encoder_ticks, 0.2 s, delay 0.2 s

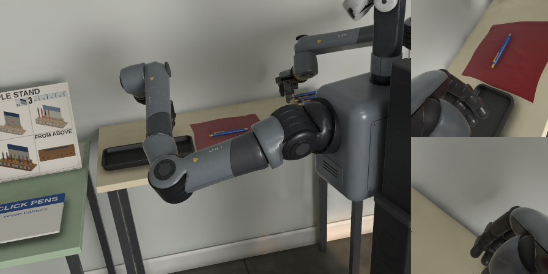R joints 83 55 -79 96 -137 69 -97, 658 -99 878, 24 -4 -97, 95 -20 25, 22, tips 17 28 124, 25 66 125, 6 66 124, -13 40 67. L joints 20 70 3 104 88 -86 -22, 544 391 941, -5 6 -100, -72 69 8, 30, tips 17 -23 124, 26 -70 125, 6 -70 125, -13 -40 66. Torso joints 546. Base. Camera -762 717 1622, 83 -29 -48, -38 -92 -11
2992,2670,1150,3137,491,2832,942,22,17,28,124,25,66,125,6,66,124,-13,40,67,2274,2839,2085,3237,3054,1069,1802,30,17,-23,124,26,-70,125,6,-70,125,-13,-40,66,546,0,0,2048

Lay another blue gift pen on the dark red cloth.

2947,2845,1142,3179,513,2696,861,22,17,28,124,25,65,125,6,66,125,-14,41,66,2275,2839,2085,3237,3054,1069,1802,30,17,-24,124,25,-70,125,6,-70,125,-13,-40,66,546,0,0,2048
